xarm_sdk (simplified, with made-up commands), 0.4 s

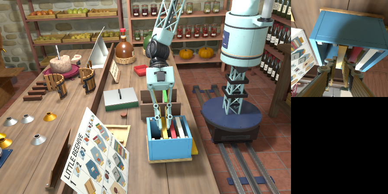R 655 890 132, -2 76 -65, -100 -3 0, 17. Base. Camera 717 1647 706, 1 -86 -50, -100 1 -4
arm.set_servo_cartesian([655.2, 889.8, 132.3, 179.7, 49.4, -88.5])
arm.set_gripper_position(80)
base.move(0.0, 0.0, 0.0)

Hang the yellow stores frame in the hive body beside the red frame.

arm.set_servo_cartesian([655.2, 889.8, 129.3, 179.8, 49.4, -88.5])
arm.set_gripper_position(47)
